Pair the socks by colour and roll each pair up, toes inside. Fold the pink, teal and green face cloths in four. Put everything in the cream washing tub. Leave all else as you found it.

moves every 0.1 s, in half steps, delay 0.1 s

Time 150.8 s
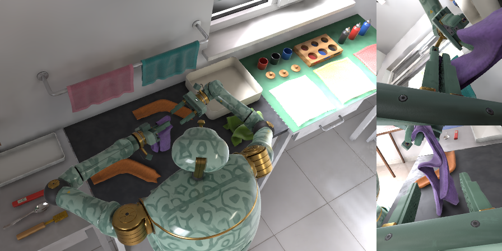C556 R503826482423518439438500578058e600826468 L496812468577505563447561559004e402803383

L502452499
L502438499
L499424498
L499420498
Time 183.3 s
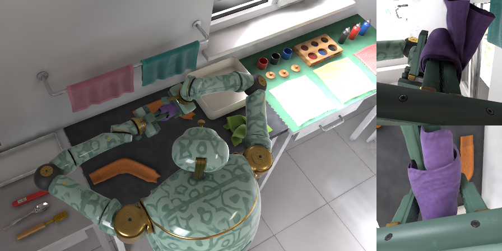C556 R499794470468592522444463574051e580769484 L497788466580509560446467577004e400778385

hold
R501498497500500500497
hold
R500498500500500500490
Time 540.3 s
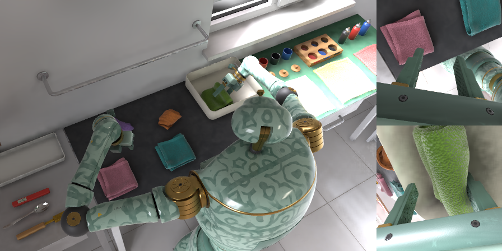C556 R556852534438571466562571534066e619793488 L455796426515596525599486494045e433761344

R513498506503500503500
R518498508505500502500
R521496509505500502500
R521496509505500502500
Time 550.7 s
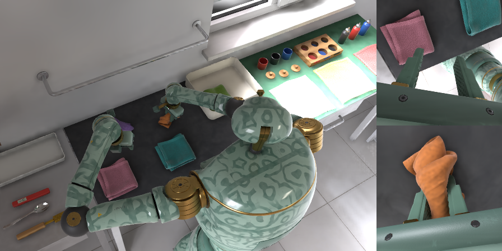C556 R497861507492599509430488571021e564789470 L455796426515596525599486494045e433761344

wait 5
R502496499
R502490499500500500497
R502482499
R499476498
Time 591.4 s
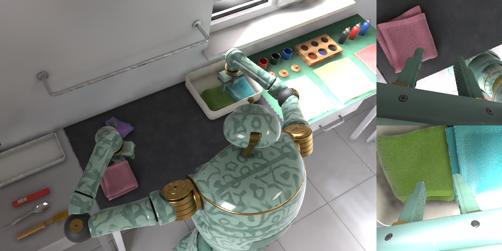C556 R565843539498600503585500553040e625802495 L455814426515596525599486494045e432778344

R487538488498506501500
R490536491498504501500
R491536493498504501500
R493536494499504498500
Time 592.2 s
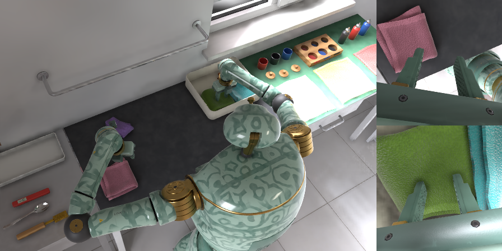C556 R561857536499600501588500548040e620809493 L455814426515596525599486494045e432778344

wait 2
R500500500
hold
R500502500
hold
R502502499
hold
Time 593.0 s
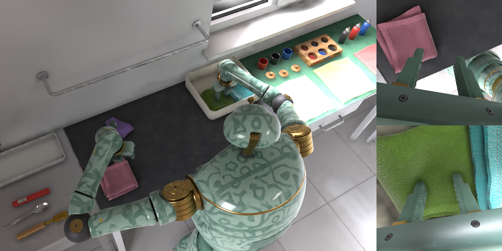C556 R561857536499600501588500548040e620809492 L455814426516596525599486494045e432778344

hold
R500500500
R497500499
R494500496
R494500496
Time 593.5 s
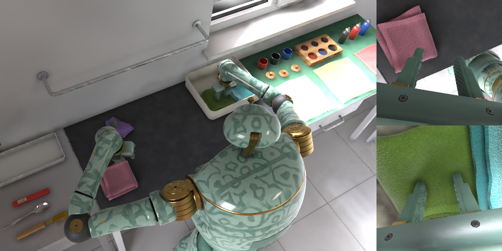C556 R561858536499600501588500548040e620809492 L455814426515596525599486494045e432778344

R494500496
R494500496
R494500496
R494500496
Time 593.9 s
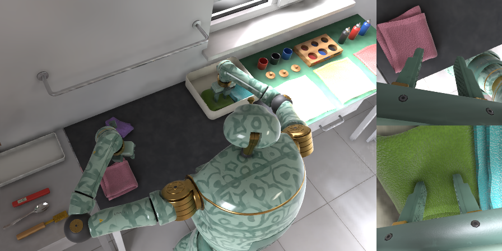C556 R559858535499600502588500548040e619810492 L455814426515596525599486494045e432778344

R494500496
R494500496
R494500496
hold
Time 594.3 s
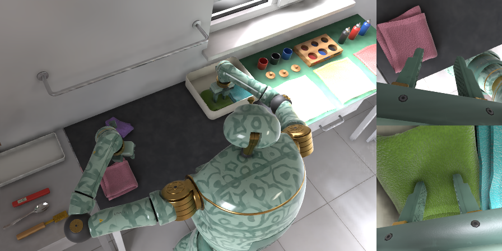C556 R558858534499600502588500548040e619810492 L455814426515596525599486494045e432778344

hold
hold
R500496500
R500490500500498500500
R502484499500496500500
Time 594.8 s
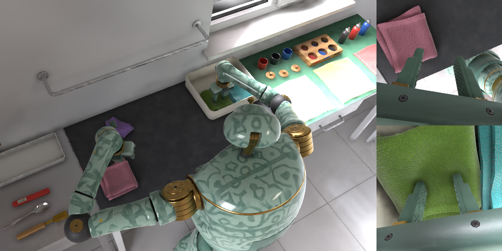C556 R558858534499600501588500548040e618810492 L455814426515596525599486494045e432778344

R501478497500496500503
R499472498500494500500
R497466499501492502504
R497464497501488502500
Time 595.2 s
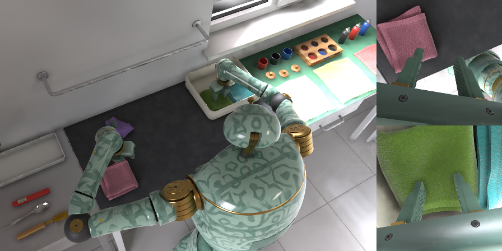C556 R558854534499600502586500550043e619808493 L455814426515596525599486494045e432778344

R496466495502484499503
R492468495502480499500
R486468492504476500504
R486470490504470500500
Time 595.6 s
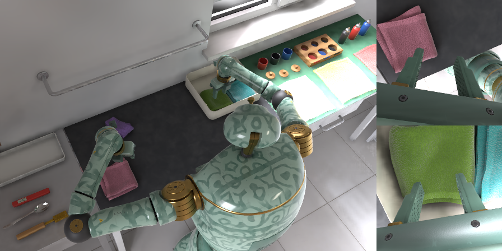C556 R556846533499600503580500560048e619805495 L455814426515596525599486494045e432778344

R483470489504468500503
R483470489504466500500
R480470488504466500504
R481470490505466502500
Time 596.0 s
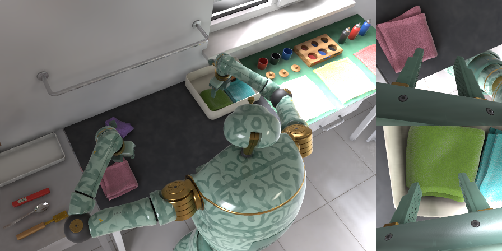C556 R553840531497600506565497576055e618803496 L455814426515596525599486494045e432778344

R481470490507466502504
R480470488506466500500e487498501
R482472487504468500503
R480472488504468500500
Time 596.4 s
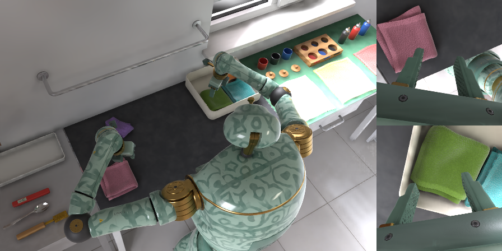C556 R549834529495599509544494590063e616801496 L455814426515596525599486494045e432778344

R481472490504468500503
R484472491504470500500
R488478492504476500500
R491484493504482500500
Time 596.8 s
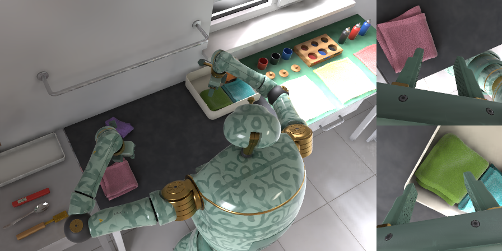C556 R545828527492599511522491597069e613800497 L455814426516596525599486494045e432778344

R494488496503488501500
hold
R499498498
hold
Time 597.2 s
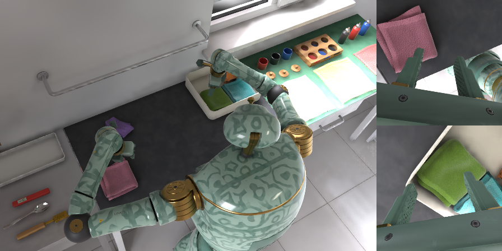C556 R543826526491599512513489599069e613799497 L455814426516596525599486494045e432778344

hold
R500498500
B500506500
B500516500
B500527500
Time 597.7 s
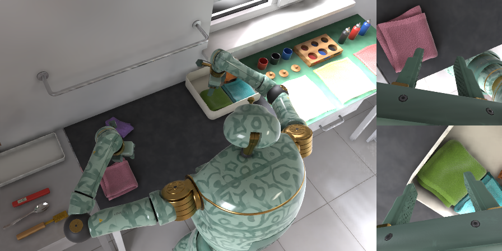C556 R543826526490599512513490599069e612799497 L455814426515596525599486494045e431778344

B500537500
B500545500
B500551500
B500554500
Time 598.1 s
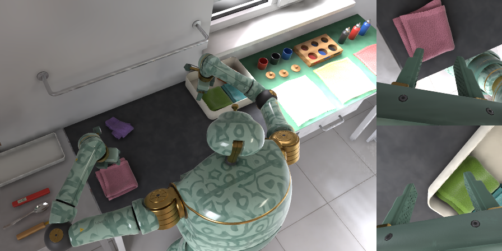C556 R528826518491599512513490599069e599799490 L440814418515596525599486494045e418778337

B500555499
B500552499
B500548500
B500540500
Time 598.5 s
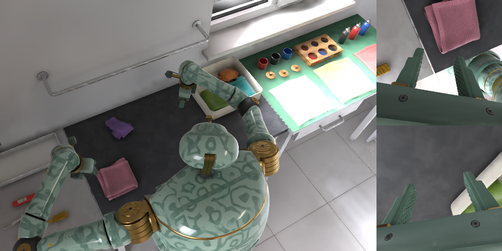C556 R508826507491599512513489599069e580799479 L420814407516596525599486493045e399778326

B500531500
B500521500
B500509500
hold
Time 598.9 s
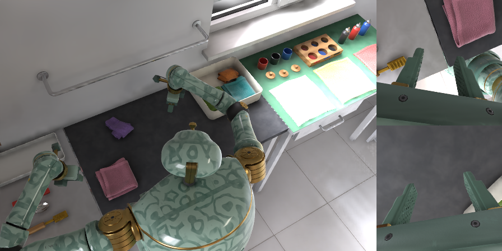C556 R498826501491599512513489599069e568799472 L409814401516596525599485493045e387778319

hold
R495502498500496500503 B500500500
R482502492502492499504
R470506488503484501500
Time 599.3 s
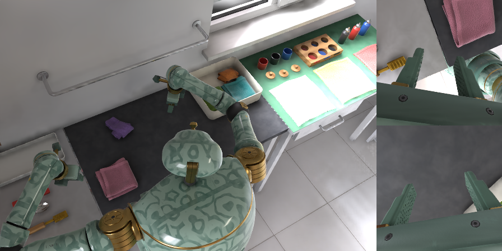C556 R497826501491599512512489599073e567799472 L410814401515596525599486493045e386778319

R461510487503478501503
R451514484503474501500
R441514480504470500500
R436516479505468502500
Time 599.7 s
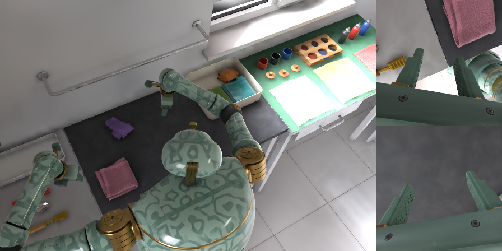C556 R488829498488599512495488599076e560801471 L410814401515596525599486493045e386778319

R436516479505466502505e445524478
R438514479505468502500
R439514481505468502500
R441516480505470502500
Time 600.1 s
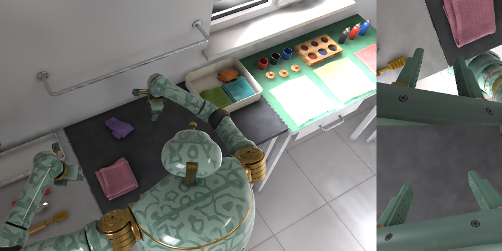C556 R475832494485598512472484595081e549806467 L410814401515596525599486493045e386778319

R443518481505470502503
R444520483504472500500
R447522484503476501500
R451524484503478501500
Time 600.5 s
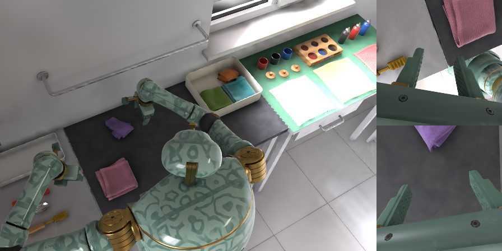C556 R463836490482598511453482586084e539807463 L410814401515596525599486493045e386778319

R454526486503480501500
R454526486503480501500
R454526486501482504500
R459524488501484504500
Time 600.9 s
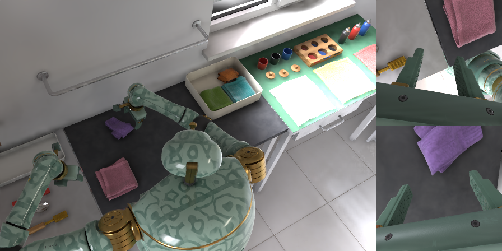C556 R453842487480598509440480578084e531807459 L410814401515596525599486493045e386778319

R467520491501486502500
R476514492501490502500
R483508494500492500500
hold
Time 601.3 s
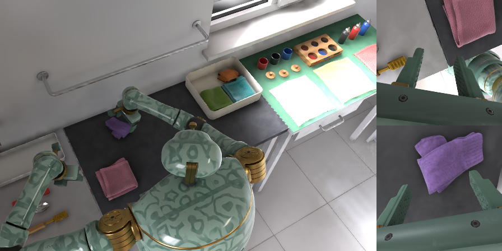C556 R446846485478597507434479572084e526806456 L410814401516596525599486493045e386778319

hold
hold
R498506501
R496514501497500499497
R492522501495500498500
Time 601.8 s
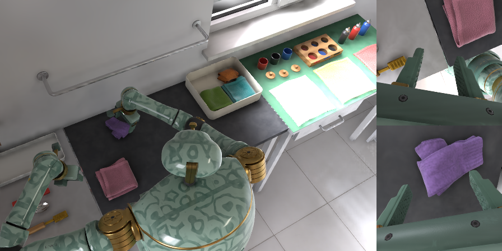C556 R445847486478597507433480571084e524805455 L410814401516596525599486493045e386778319

R490528502494500496500
R493530503494500496500
R494532502494500496500
R494532502
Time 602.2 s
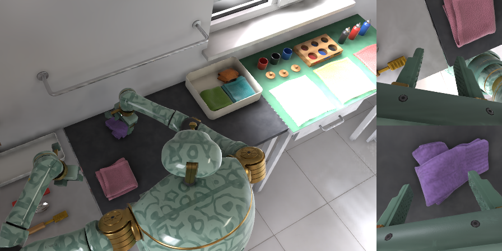C556 R443852486481598503432485572081e520802453 L410814401516596525599486493045e386778319

R496532501497500497500
R497526499497500497500
R498518501
hold
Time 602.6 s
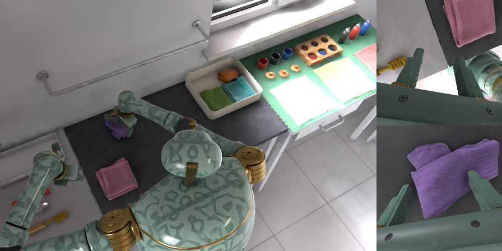C556 R443859486483599500432489572081e514799450 L410814401516596525599486493045e386778319

R500502500
hold
hold
hold
R502498499500500500495
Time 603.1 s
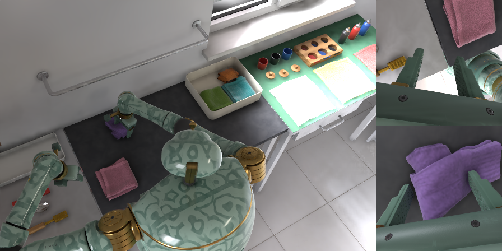C556 R442860487483599500432489572081e513798449 L410814401516596525599486493045e386778319

hold
hold
hold
R501500497500500500491
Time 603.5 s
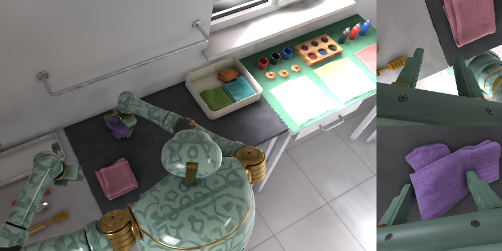C556 R443860487483599500432489572076e514798449 L410814401516596525599486493045e386778319

hold
R502500499500500500490
R500498500
R500498500500500500490
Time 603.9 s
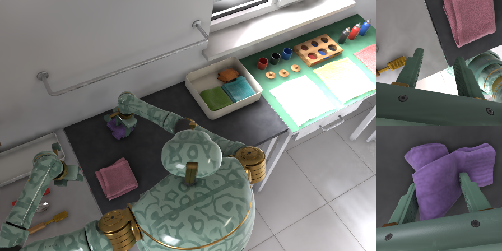C556 R443860486484599500432489572057e514799449 L410814401516596525599486493045e386778319

R501498497500500500490
R501500497499500498492
hold
R501498497500500500490
